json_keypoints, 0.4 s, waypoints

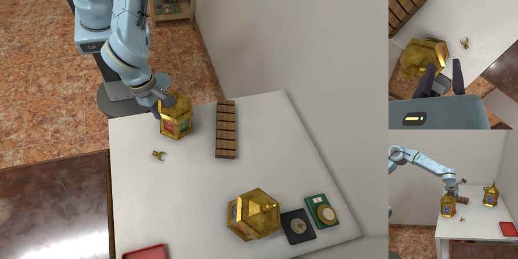R 695 182 194, 28 23 -93, 75 -66 6, 35. Camera 1030 180 707, -45 15 -88, 24 97 5
{"arm": {"points": [662.1, 154.3, 306.4, 675.0, 200.0, 192.8, 715.9, 163.7, 196.1]}}

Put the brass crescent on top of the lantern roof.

{"arm": {"points": [744.9, 156.3, 250.7, 717.5, 160.3, 130.7, 763.9, 131.0, 131.7]}}
